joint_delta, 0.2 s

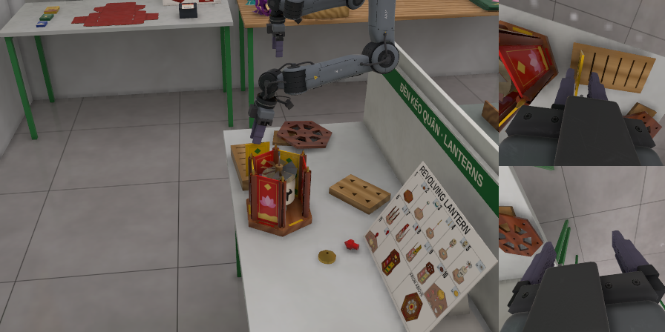R joints -23 17 -15 121 67 -100 -46, 260 -293 268, 0 0 -100, 0 -100 0, 94. L joints -8 13 7 93 -35 -67 37, 425 326 193, 26 2 -97, 9 -100 0, 25. Torso joints 745. Base. Camera 597 1887 1080, -8 -84 -54, -99 10 -2

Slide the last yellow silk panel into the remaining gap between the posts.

L508525457443554553486495 B500500500
